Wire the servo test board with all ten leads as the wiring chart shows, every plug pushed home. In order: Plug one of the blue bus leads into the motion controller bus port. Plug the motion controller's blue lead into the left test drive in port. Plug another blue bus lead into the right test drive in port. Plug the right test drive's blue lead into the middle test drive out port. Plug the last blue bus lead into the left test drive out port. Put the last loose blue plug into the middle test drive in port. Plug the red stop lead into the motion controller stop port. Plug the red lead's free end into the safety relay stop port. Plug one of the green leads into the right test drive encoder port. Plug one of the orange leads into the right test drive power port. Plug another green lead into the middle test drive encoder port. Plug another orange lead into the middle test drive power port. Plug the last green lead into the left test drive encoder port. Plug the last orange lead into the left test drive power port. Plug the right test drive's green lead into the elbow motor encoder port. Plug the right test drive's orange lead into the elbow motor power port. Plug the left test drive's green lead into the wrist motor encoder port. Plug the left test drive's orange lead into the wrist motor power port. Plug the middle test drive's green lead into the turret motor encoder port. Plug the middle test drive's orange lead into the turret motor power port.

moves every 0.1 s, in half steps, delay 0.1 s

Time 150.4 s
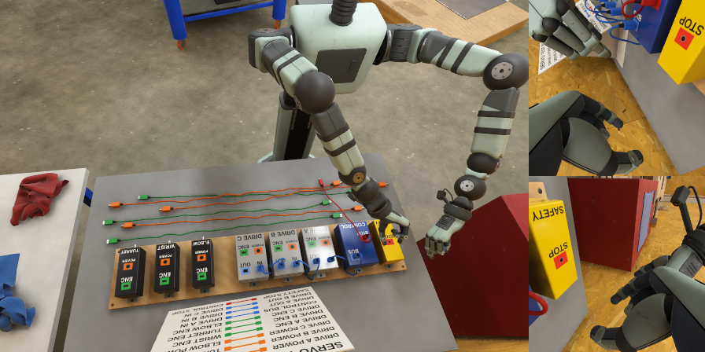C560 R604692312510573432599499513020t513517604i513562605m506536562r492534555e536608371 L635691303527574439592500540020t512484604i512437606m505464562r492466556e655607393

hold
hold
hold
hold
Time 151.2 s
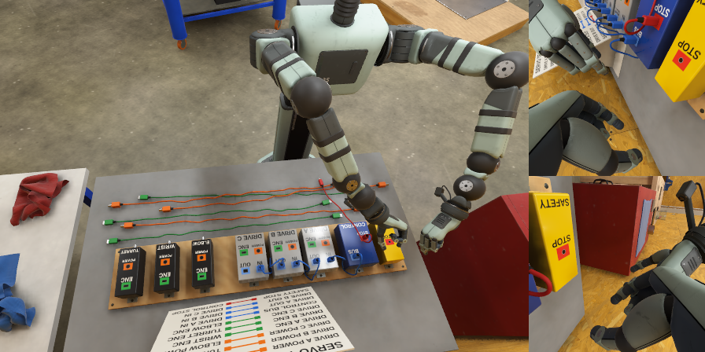C560 R602692308517572432598498522020t513517604i513562605m506536562r492534555e533609370 L630693308522583448592499538016t513481604i512441606m505464562r492466556e654605393

R446480461493460492500 L417504579555510520500t501495499i501506498r500500499
R449482462493460492500 L417508579555510520500t500500501i500501500r500501500
R457484465493466494500 L419512578555510520500t500499500i500503500r500501500
R467490474494474496500 L418516576554510518500t500496499i500505499m500500499r500500499
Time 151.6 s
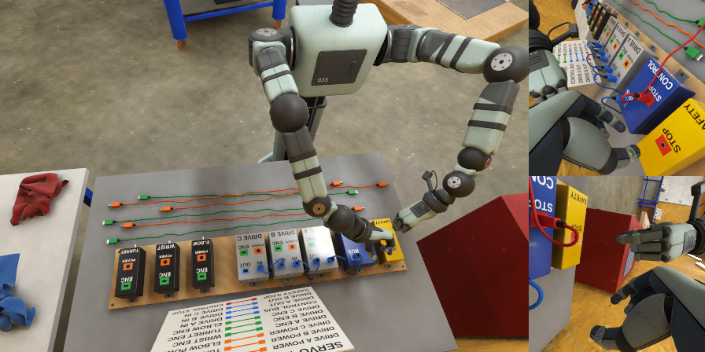C560 R592688299539567437587496549020t513517604i513562605m506536562r492534555e522618365 L612695326507598484595499532012t513478604i513444605m505464562r492467555e650601392

R480494488497486497500 L418522576553508516500t500499500i500499500m500500501r500499500
L419528578551508515500i500498500
L421532578548508514500r500500501
L421536578548508514500t500501500
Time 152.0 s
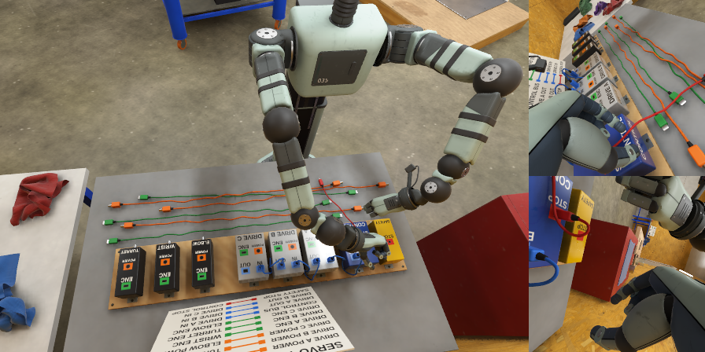C560 R588687296546565439582495557020t513517604i513562605m506536562r492534555e519627364 L594700343496597522597499525011t513477604i513444605m505464563r492466555e645606387

L421538573547508512500
L423542572547508510500
L426550569547508510500
L439556558543508511500
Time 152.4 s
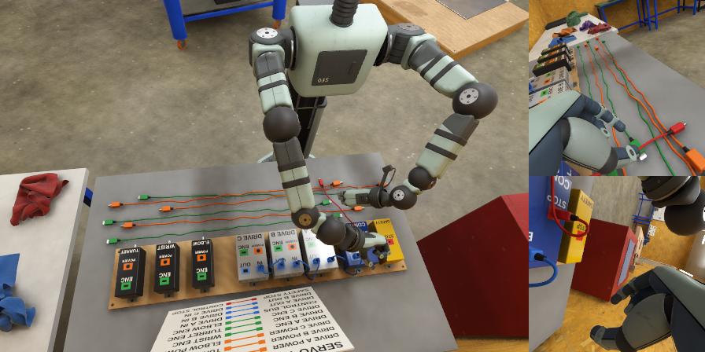C560 R589687296545565439582495556020t513517604i513562605m506536562r492534555e519627364 L577709360490583555598499519011t513478604i513444605m505464563r492466556e639619381

L464558535533506509500
L487554516523504504500
L498532505511502502500
L499512503
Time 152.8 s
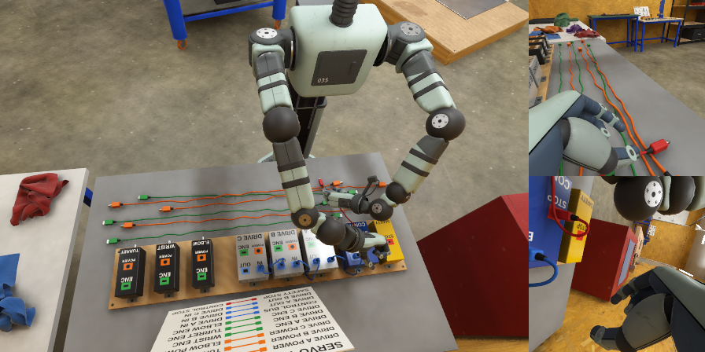C560 R588687296545565439582495556020t513517604i513562605m506536562r492534555e519626364 L570720367489567573599500515011t513478604i513444605m505464563r492466556e632639379

hold
L501498502
hold
hold
L503498501
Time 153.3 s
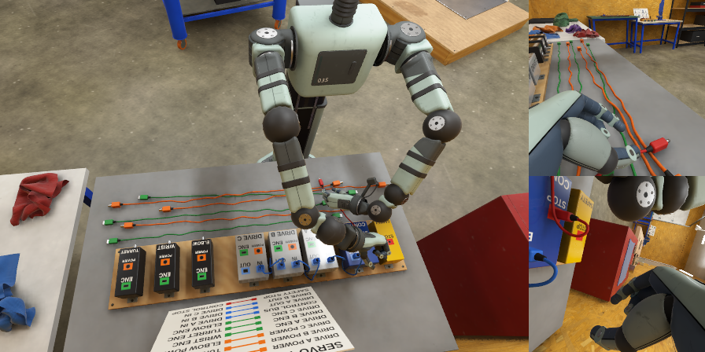C560 R588687297545565439582495556020t513517604i513562605m506536562r492534555e519626364 L570721367489567573599500515011t513478604i513444605m505464563r492466556e631641379

R500498506
L503498503
hold
hold
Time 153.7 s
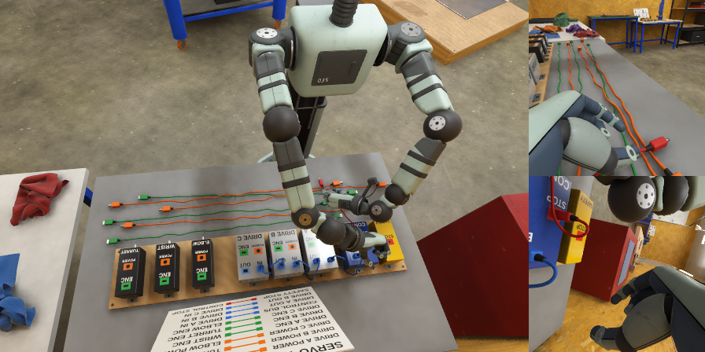C560 R589687297545565439582495556020t513517604i513562605m506536562r492534555e519626364 L570721367489567573599500515011t513478604i513444605m505464563r492466556e631641379

hold
L494500524500498500500
L487502546500496500500
L484506558500496500500
L484516558
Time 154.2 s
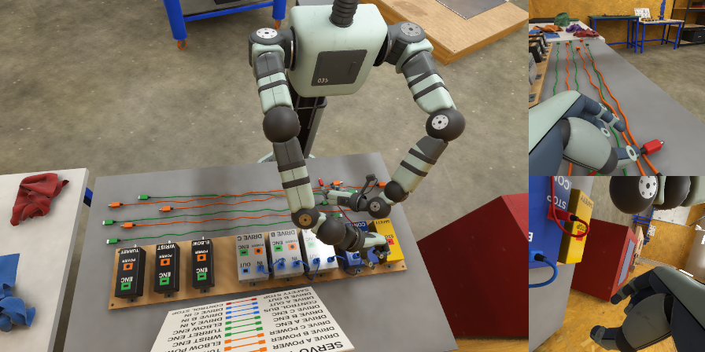C560 R589687297546565439582495556020t513517604i513562605m506536562r492534555e519626364 L569721371488567573599500516011t513478604i513444605m505464563r492466556e633639379

L490534540500498500500
L495550519
L498548507
L500536504
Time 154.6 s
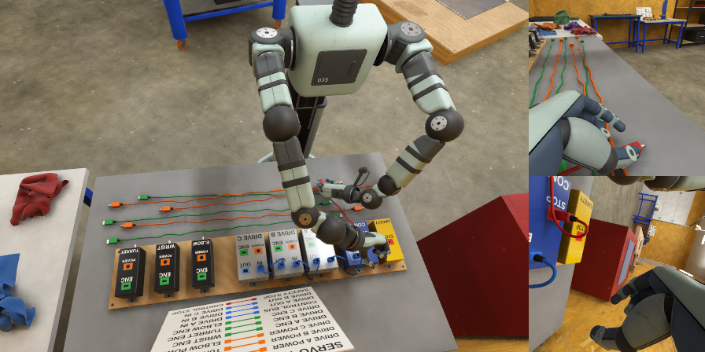C560 R589687297545565439582495556020t513517604i513562605m506536562r492534555e519626364 L567728379487567573598500518011t513478604i513444605m505464563r492466556e632643380

L501520502
hold
hold
L500498504
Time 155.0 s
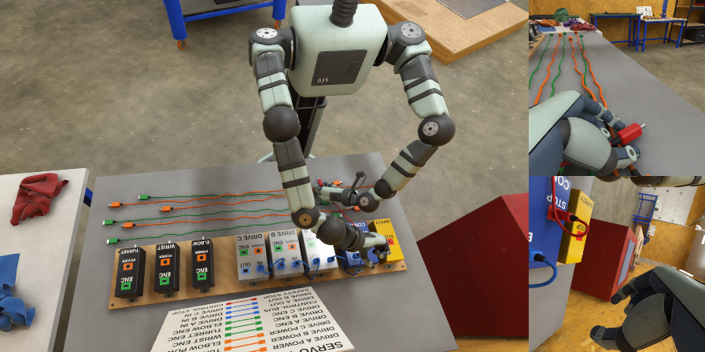C560 R589687297545565439582495556020t513517604i513562605m506536562r492534555e519626364 L567733379487567573598500518011t513478604i513444605m505464563r492466556e631647380

hold
hold
L501500502
L501502502
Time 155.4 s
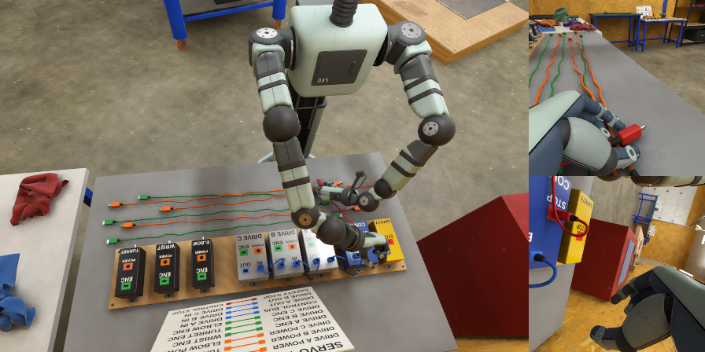C560 R589687297545565439582495556020t513517604i513562605m506536562r492534555e519626364 L567733379487567573598500518011t513478604i513444605m505464563r492466556e631647380

hold
L499500503
hold
Lt499501500
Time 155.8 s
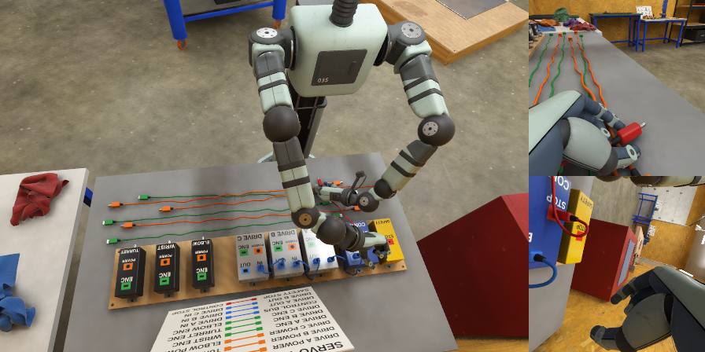C560 R589687297545565439582495556020t513517604i513562605m506536562r492534555e519626364 L567733379487567573598500518011t513478604i513444605m505464563r492466556e631647380

hold
L499502503t498501500
hold
hold
Li499499500
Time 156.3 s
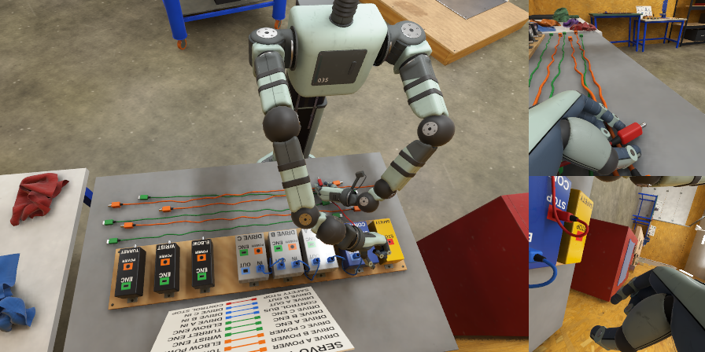C560 R589687297545565439582495556020t513517604i513562605m506536562r492534555e519626364 L567733379487567573598500518012t514478604i513444605m505464563r492466556e631647380

hold
hold
L501504504t497500501
L501502502r500499500
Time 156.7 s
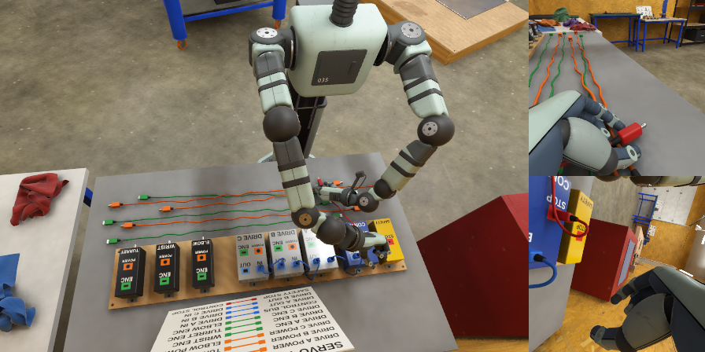C560 R589687297545565439582495556020t513517604i513562605m506536562r492534555e519626364 L567733379487567573598500518012t513478604i513444605m505464563r492466556e631647380

L499498503i499499501
L495492504t496500500i499499501
hold
Lt499500499i500501499r500501500
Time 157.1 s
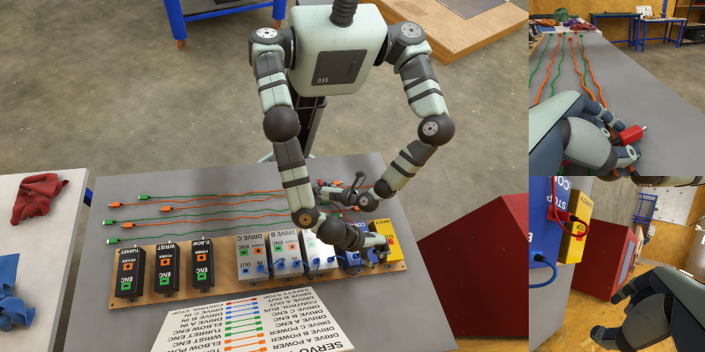C560 R589687297545565439582495556020t513517604i513562605m506536562r492534555e519626364 L567733379487567573598500518012t512478605i512443606m505464563r492466556e631647380

Lt502500499
hold
Lt502500500
Lt501499500i500501500
Lt500496500i500504500
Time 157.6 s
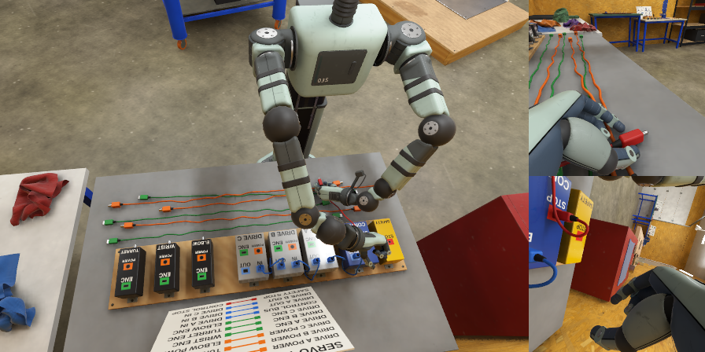C560 R589687297545565439582495556020t513517604i513562605m506536562r492534555e519626364 L566732379487567573598500518011t512478604i512444605m505464563r492466556e631647380

hold
Lt500496500i500504500
Lt500496500i500504500
Li500504500
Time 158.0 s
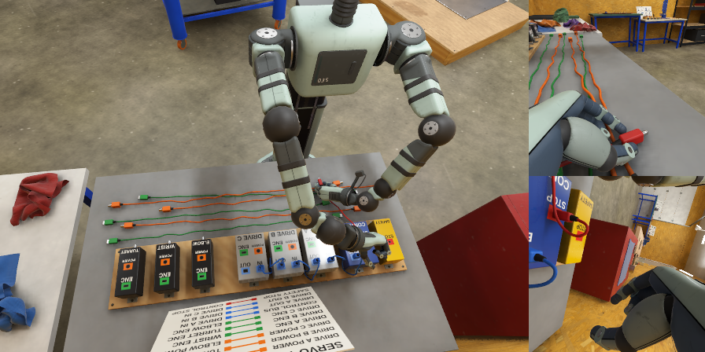C560 R589687297545565439582495556020t513517604i513562605m506536562r492534555e519626364 L566732379487567573598500518005t512474604i513448605m505464563r492466556e631647380

Lt500496500i500504500
Li501503499m500500499
Lt501492498i501508498m500500498r500499498
Lt501487496i502513496m500500497r500500497
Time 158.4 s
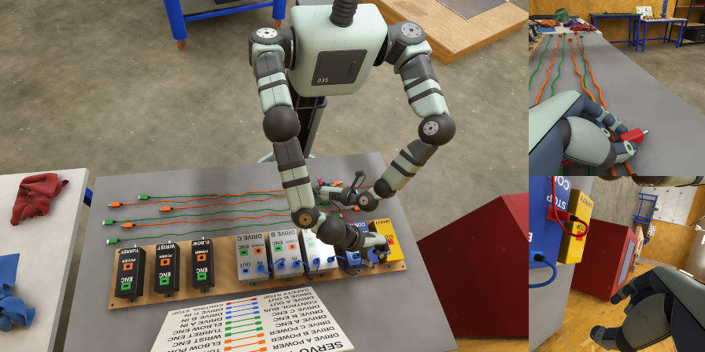C560 R589687297545565439582495556020t513517604i513562605m506536562r492534555e519626364 L566732379487567573598500518003t512473605i513450605m505464562r492466556e631647380

hold
Lm500500497r500500498
Lt502487496m500500497r500500498
Lr500500498
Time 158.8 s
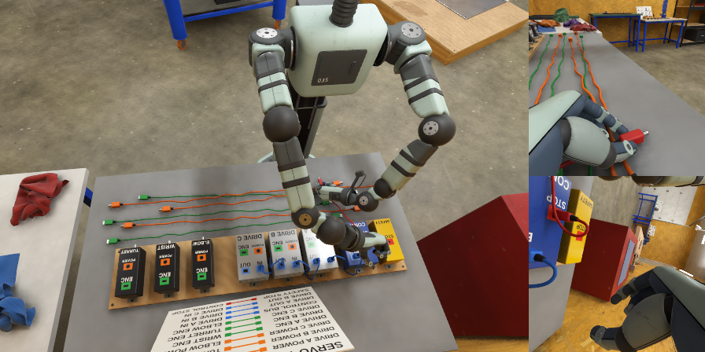C560 R589687297545565439582495556020t513517604i513562605m506536562r492534555e519626364 L566732379487567573598500518002t512472605i513451606m505464559r492466552e631647380

hold
Li502512496m500500497r500500498
hold
hold
L502468493496500500500m500500498r500499498e512476498
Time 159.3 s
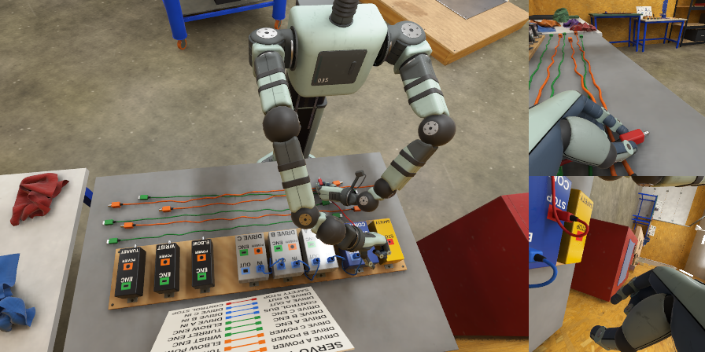C560 R589687297545565439582495556020t513517604i513562605m506536562r492534555e519626364 L566732379487567573598500518002t512472605i513451606m505463555r492466550e631647380

L509438479487500499500e521442494
L527418458470500494500e533402496
L547414443454502492500i502511496m500499499r500499499
L560414432445502491500
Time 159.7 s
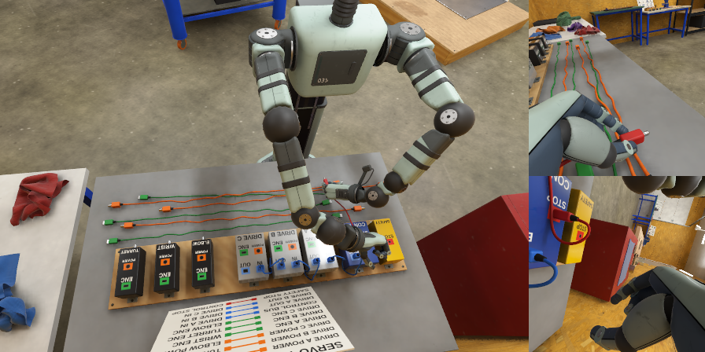C560 R589687297546565439582495556020t513517604i513562605m506536562r492534555e519626364 L570720372489578562598500518002t512472605i513451606m505463554r492465548e635635380

L565420430441502491500m500499499r500499499
L568426427438502489500t502488496
L571436422436502488500
L574450418434502489500
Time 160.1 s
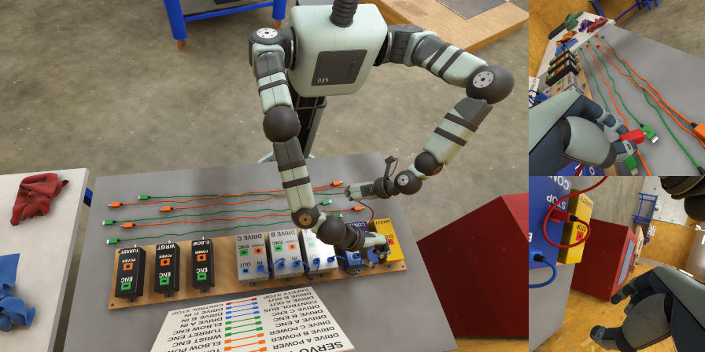C560 R589687297546565439582495556020t513517604i513562605m506536562r492534555e519626364 L585704355496598522599500516003t512472605i514451606m505462553r492464547e642609385

L577464417430502490500
L578482419430502490500
L579496416431500488500
L575510418434500489500e538540505
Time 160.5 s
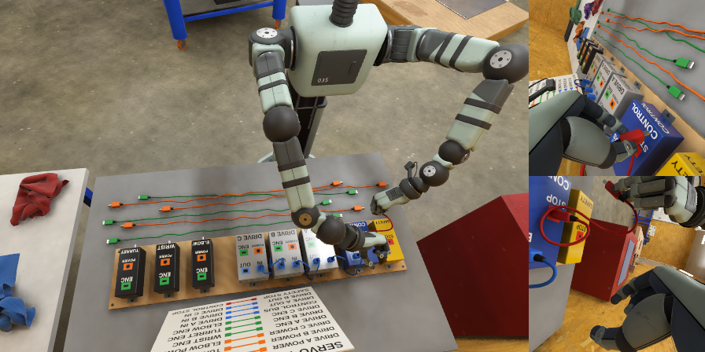C560 R589687297546565439582495556020t513517604i513562605m506536562r492534555e519626364 L602698335504596471599501514003t512472605i514451606m505462553r492464547e648600392

L566522426439502491500
L543538451452502493500
L517544476470500494500
L502530493
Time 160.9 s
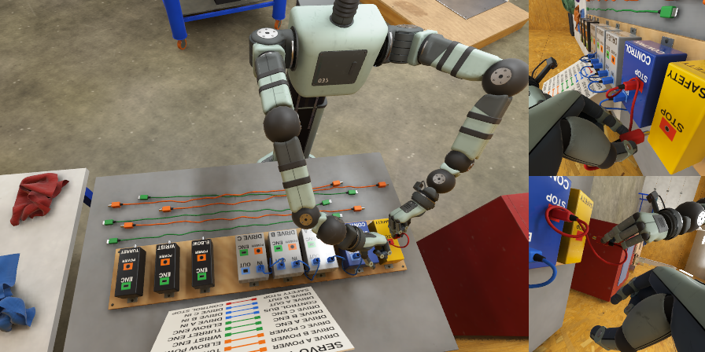C560 R589687297545565439582495556020t513517604i513562605m506536562r492534555e519626364 L614704320508577437599500513003t512472605i514451606m505462553r492464547e655609392

hold
hold
hold
L499500503
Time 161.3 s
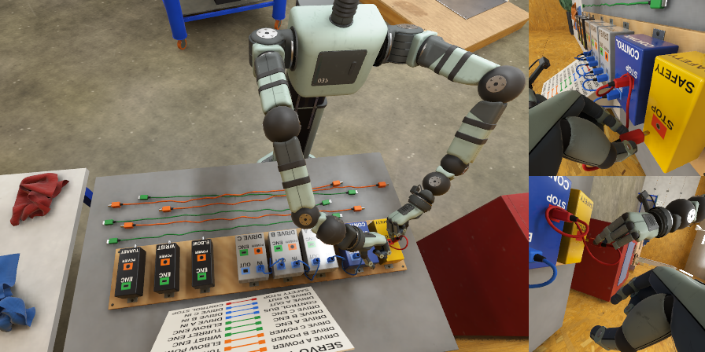C560 R589687297545565439582495556020t513517604i513562605m506536562r492534555e519626364 L614706319509575434599500513003t512472605i514451606m505462553r492464547e655614391

hold
L497504503497500499500
L495512508494500500500
L495514508494500500500
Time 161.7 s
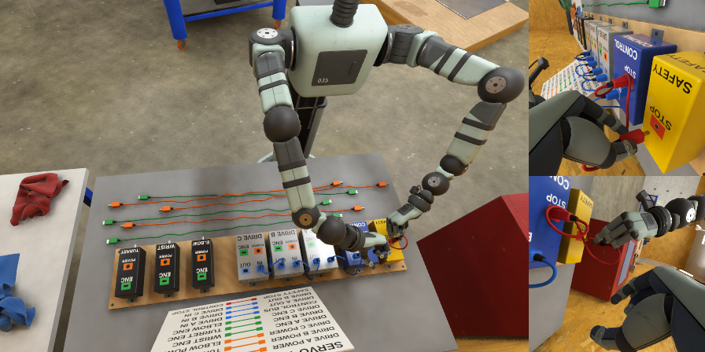C560 R589687297545565439582495556020t513517604i513562605m506536562r492534555e519626364 L614707319509574433599500513003t512472605i514451606m505462553r492464547e655614390

hold
L499500503
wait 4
L496498501
L494498502
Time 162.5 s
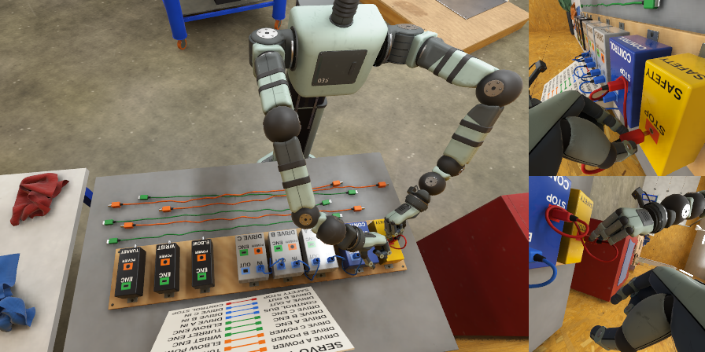C560 R589687297545565439582495556020t513517604i513562605m506536562r492534555e519626364 L614709320509573432599500513003t512472605i514451606m505462553r492464547e656616390

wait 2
L499498503
Lt502487496i502512496
L501498502502500499500t502485496i502513495
L503498501504500499500
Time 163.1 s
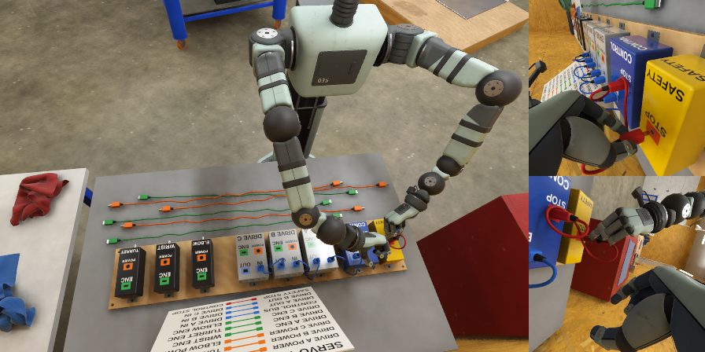C560 R589687297545565439582495556020t513517604i513562605m506536562r492534555e519626364 L613709320509573432599500513003t512472605i514451606m505462553r492464547e655616390

L501502502t502485495
L499506503i502514495
L499510503
L499508503
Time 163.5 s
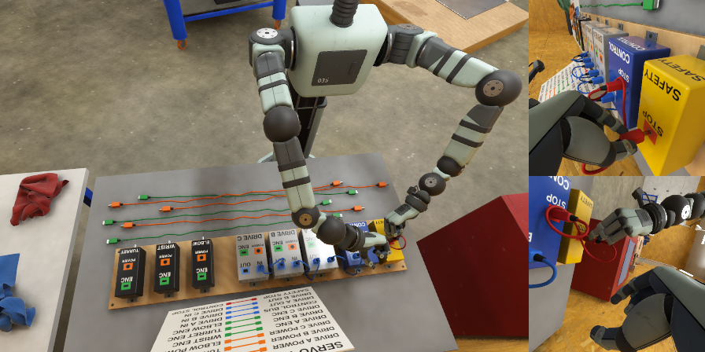C560 R589687297545565439582495556020t513517604i513562605m506536562r492534555e519626364 L614709320509574433599500513002t512471605i513451606m505462553r492464547e655616390

L499506503
hold
L501504502
hold
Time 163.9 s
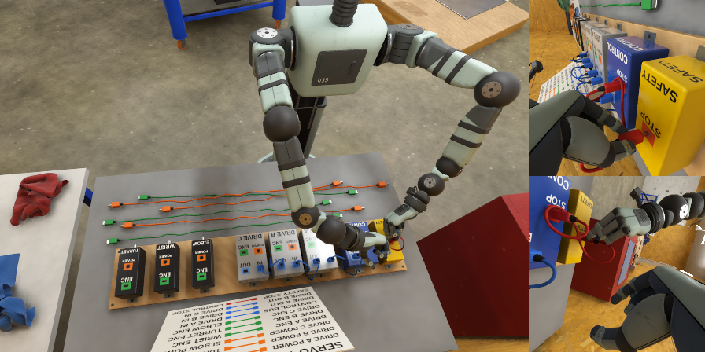C560 R589687297545565439582495556020t513517604i513562605m506536562r492534555e519626364 L613710320509573433599500513002t511471605i513451606m505462553r492464547e655617389

Lt505484494i503518493
L503510503t506475489i505526487m500500501
L508516503t506471486i506529484
L510518505i506529484m499500500
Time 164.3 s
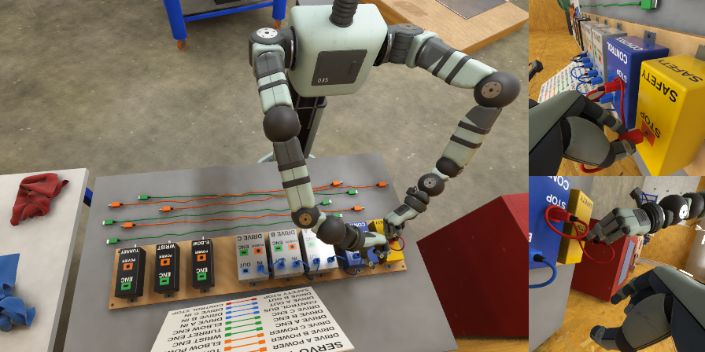C560 R589687297545565439582495556020t513517604i513562605m506536562r492534555e519626364 L614710320509573433599500513001t511470604i513451606m505462553r492464547e655617389

L512520504t507471486m500500499
hold
L510518503
hold
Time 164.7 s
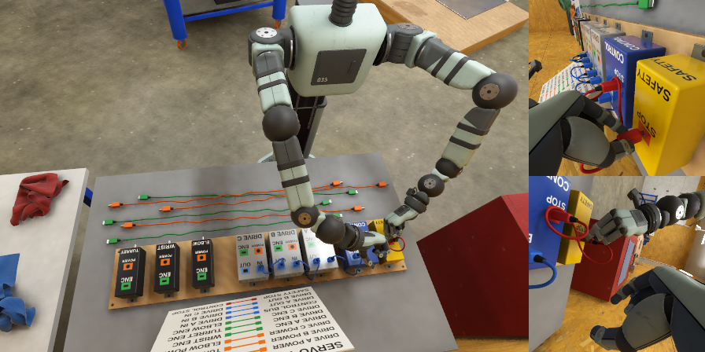C560 R588687297546565439582495556020t513517604i513562605m506536562r492534555e519627364 L614711320508573432599501513001t510470604i513451606m505462553r492464547e655619389

hold
L508518505
L509518507
L514524508
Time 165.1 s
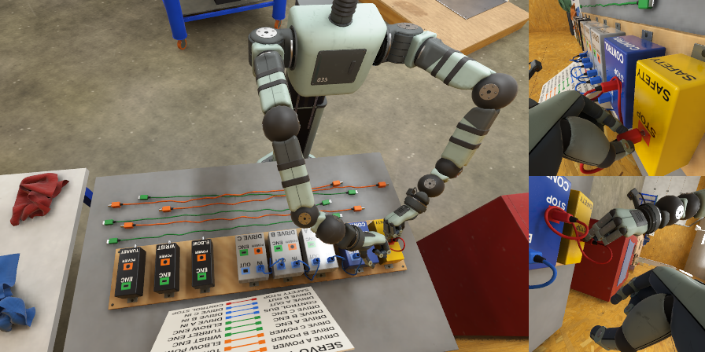C560 R588687297546565439582495556020t513517604i513562605m506536562r492534555e519627364 L614711320508573432599501513000t510470604i513451606m505462553r492464547e655619389

L517528506
L520532507t509472487
L519530505t506472486
L519530505
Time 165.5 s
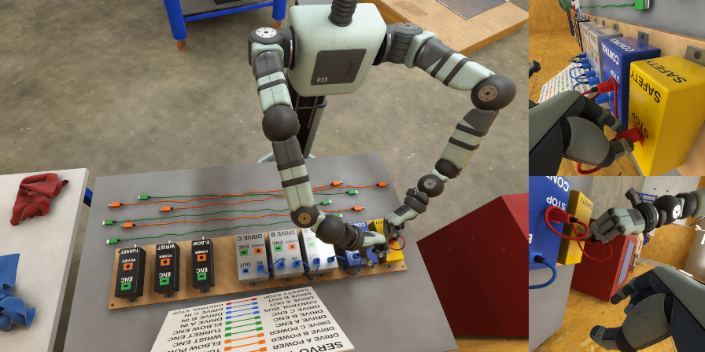C560 R588686297546565439582495556020t513517604i513562605m506536562r492534555e519627364 L615713320507573432599501512000t510468604i513449606m505462553r492464547e656620389

hold
hold
L517526504
L516524502t506481492i505526489
L510516503t502493498i501510498
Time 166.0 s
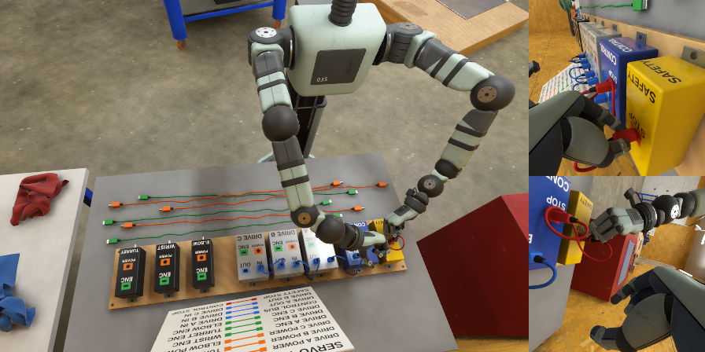C560 R588687297546565439582495556020t513517604i513562605m506536562r492534555e519627364 L615714320507572431599502512000t508466603i513447606m505462552r492464547e656621389

L504508500t500501500i500501500
L497500499i500500499
L493488498t501502500i500501499
L491484499i500500499
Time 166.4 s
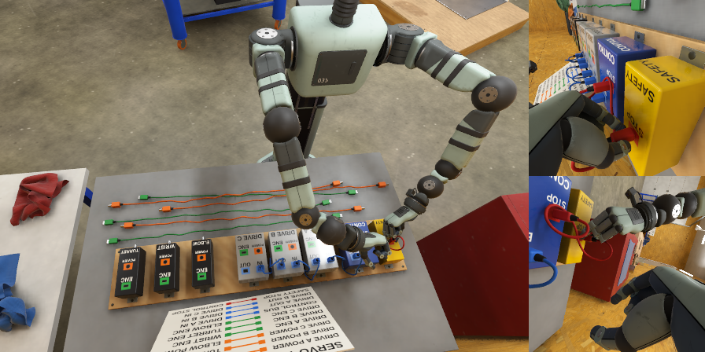C560 R589687297545565439582495556020t513517604i513562605m506536562r492534555e519627364 L615714320509574433599500513002t507468603i512445606m505462552r492464547e655620389

L490486502t500503500i500498500
Lt501507500i500495499m500501502r500501502
Lt503512500i500494499m500500504r500502505
Lt505515500i500494499m500501507r500502506
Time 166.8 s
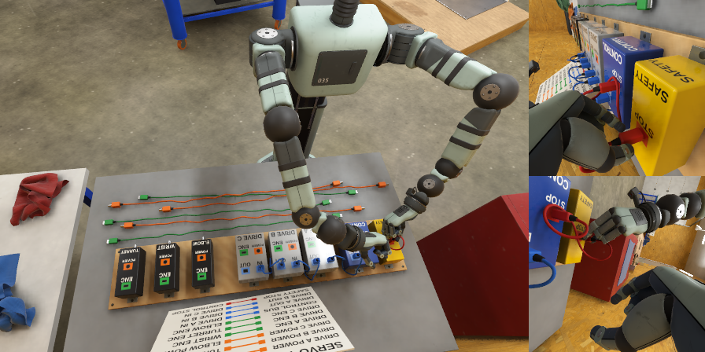C560 R589687297545565439582495556020t513517604i513562605m506536562r492534555e519626364 L614712320509574433599500513008t508474603i512442606m505463553r492465548e655618389

Lt503509501i500496500m500501506r500501505
Lm500500505r500500504
Lt500499501m500500503
L499498503m500500502
L499496503
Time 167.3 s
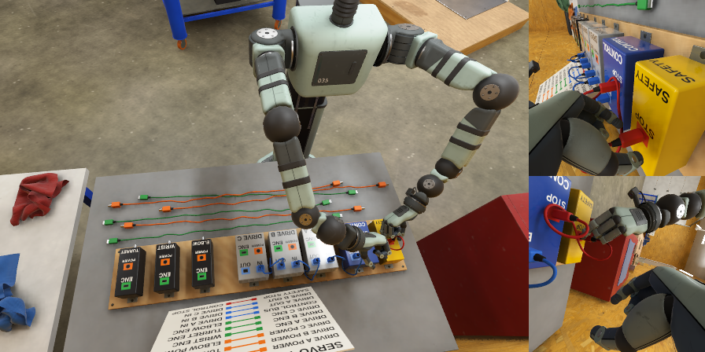C560 R589687297545565439582495556020t513517604i513562605m506536562r492534555e519626364 L614712320509574433599500513022t512484604i512437605m505463561r492466555e654618389

R496500512509508501500t500503500i500497500 L498482516i500501500m500500501
R492504523520520503500 L493466533
R488506535532534505500t499500500i500501500 L484444542499502503500
R485508544541544506500t500501500i500499500 L474430544499506503500e514446527
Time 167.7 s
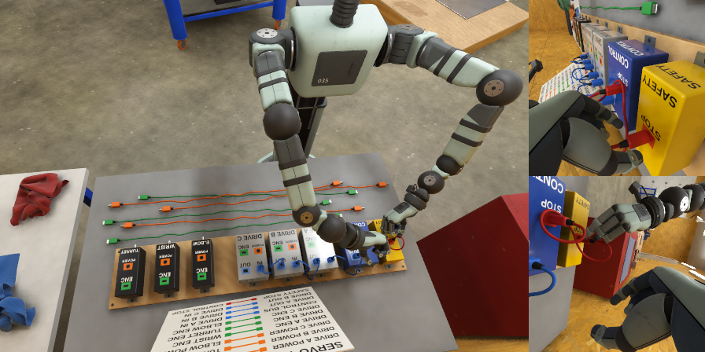C560 R588688298541570441586492550018t513518604i513560605m506536562r492534555e518622364 L613709322509574433599500513020t512483605i512438605m505464562r492466555e656614391

R484510547545550506500t500503500i500497500 L461416532497512503500e508444527
R483512545547550506500t500499500i500501500 L445406519494518507500
R482514541547550506500t499500500i500501500 L438404511495520508500
R481514539546550504500t500499500i499500500 L435404510495520508500
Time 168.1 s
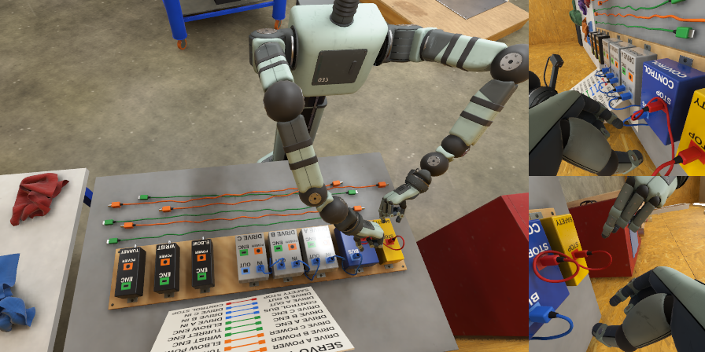C560 R585691308520588456598485514015t513520604i513559605m506536562r492534555e518609367 L605691329501572430600503505020t512483605i512438605m505464562r492466555e657602397

R480518544548550501500t500501500i500498500 L433402511495520508500
R477522547546550497500e476498499 L433402511495522508500
R476526548546550491500e466506496 L431404511495522508500
R474532549544550485500e463516493 L430406512495520510500
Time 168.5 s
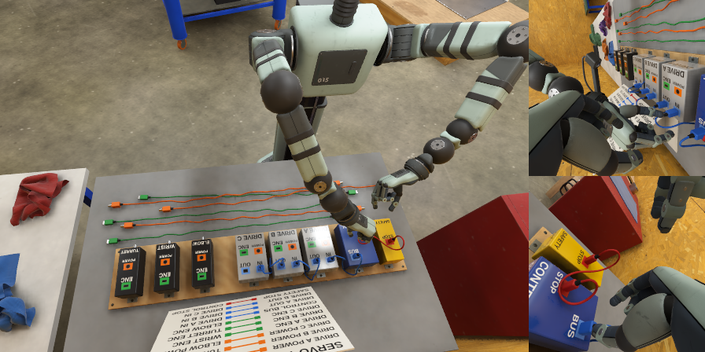C560 R580695318508598484595487472016t513519604i513559605m506536562r492534555e515604368 L591671331486569429599509489020t512483605i512438605m505464562r492466555e654590401

R474536549542550480500 L430410512495520510500
R474540551540550476500 L433414511495520508500
R473544553536550471500 L445428508495518508500
R471546552533550468500 L462452506497516508500
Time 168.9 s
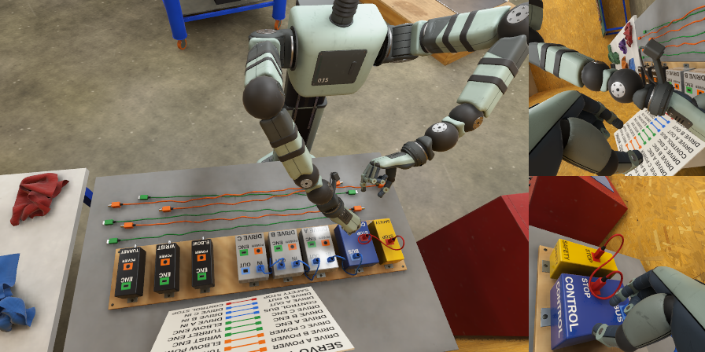C560 R576703329522597510576490436016t513520604i513559605m506536562r492534555e506608367 L576651334471565430595515474020t512483605i512438605m505464562r492466555e650583405

R473548551532550466500 L482476505498512505500
R473552553531552464500 L494490502
R476554548528548466500
R480558542524546467500
